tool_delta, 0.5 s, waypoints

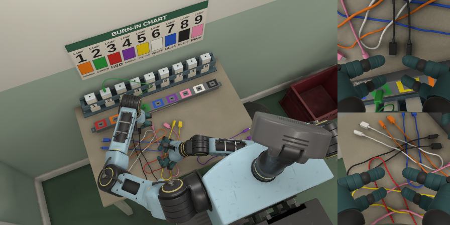R -54 1261 372, -73 69 5, 6 -1 100, 23, tips 19 -20 109, 19 19 109, -19 19 109, -19 -19 109. L -154 1275 515, 1 100 -1, -100 1 -10, 22, tips 19 19 109, 19 -19 109, -19 -19 109, -19 19 109. Base. Camera 2125, -1 91 41, 100 1 0

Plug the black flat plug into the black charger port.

R500500500500500500501t500499500i500500500m500500500r500499500 L501503507499499509500t500501500i500500500m500500500r500500500 B500500500
